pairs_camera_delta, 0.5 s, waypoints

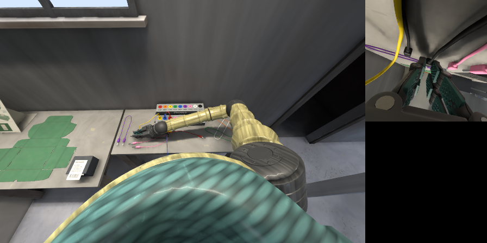R -343 100 912, -88 26 39, -1 82 -57, 13. Base. Head -30 54. Camera 840, 0 -58 -81

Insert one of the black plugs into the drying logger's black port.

position x=+104 y=-13 z=-46 rotation rx=+5.7 ry=+6.9 rz=-11.9 grip=-13 | base forward=+1 left=+0 turn_left=+0.0 | head pan=+0.2 tilt=-0.1
